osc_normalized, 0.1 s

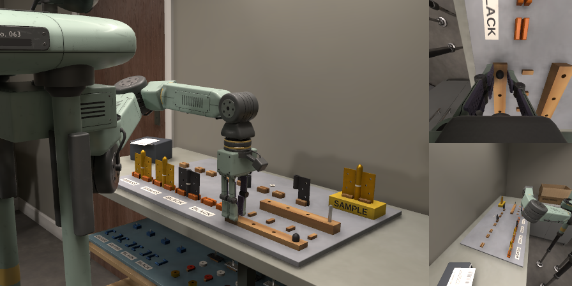R 516 -162 46, 0 0 -100, 99 -10 0, 27. Base. Camera -294 -798 425, 74 64 -21, 66 -75 2

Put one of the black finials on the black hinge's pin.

[0.000, 0.000, 0.000, 0.000, 0.000, 0.000, 1.00, 0.000, 0.000, 0.000]
